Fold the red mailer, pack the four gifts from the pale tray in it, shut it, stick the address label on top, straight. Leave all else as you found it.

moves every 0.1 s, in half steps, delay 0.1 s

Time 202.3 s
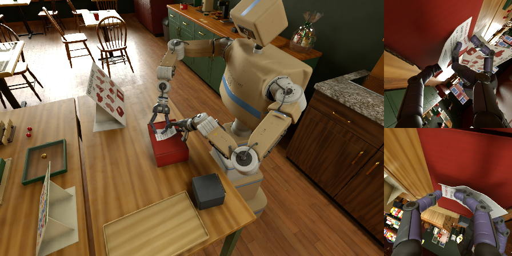C541 R459679448489581442589533530023t500480646i500520646e479604540 L479675451436559548426436480015t500515646i500483647e552640368

L524474508
L525472510
Ri500523505 L521476508i500502498
Ri500520504
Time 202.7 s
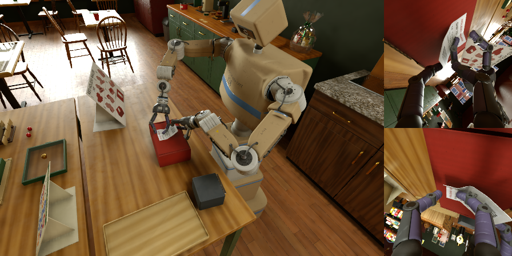C541 R460679448490581442589533530027t500480646i500524647e479603540 L482671452435559548426436480016t500515646i500483648e551638368

Ri500519505
Ri500518505 Li500503497
L502498499500500500500i500501500
Ri500519505 Li500500501
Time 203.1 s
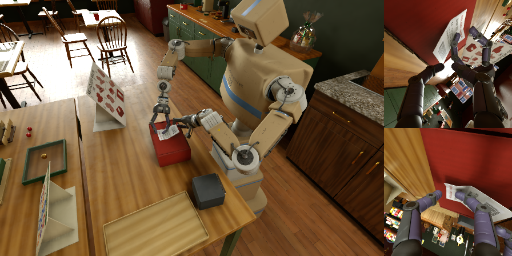C541 R460679448490581442589533530024t500480646i500521647e479604540 L483670452436559549426436480013t500515646i500486645e551638367

L502496503t500513500i500487501
Ri500519505 L510490505i500487500
Ri500518505 L518484505t500511500i500489500
L523482502t500504500
